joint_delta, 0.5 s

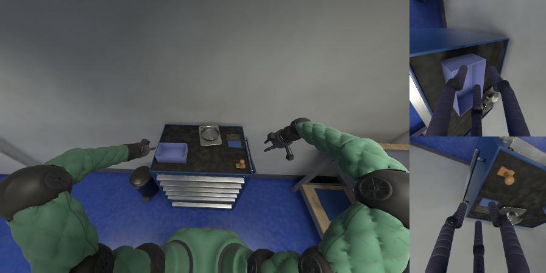R joints 15 2 23 90 -9 45 -65, 545 -337 221, 32 13 -94, -76 63 -18, 43. L joints 23 -4 35 101 -122 -2 32, 564 369 147, 68 0 -74, 64 50 59, 43. Torso joints 318. Camera 54 3 828, 67 3 -74, 4 -100 0

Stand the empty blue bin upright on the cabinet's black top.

R500501500499499500501500 L521526329637462481525500
